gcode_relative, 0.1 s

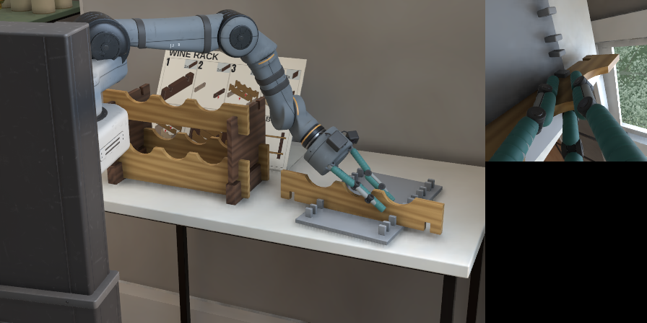R 398 -570 51, -25 -77 -58, 32 -63 70, 20. Base. Camera -1254 -669 786, 90 23 -36, 24 -97 -1

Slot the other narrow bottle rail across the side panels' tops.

G91 G1 X-0.2 Y0.0 Z7.5 A0.0 B0.0 C0.0 S0.3
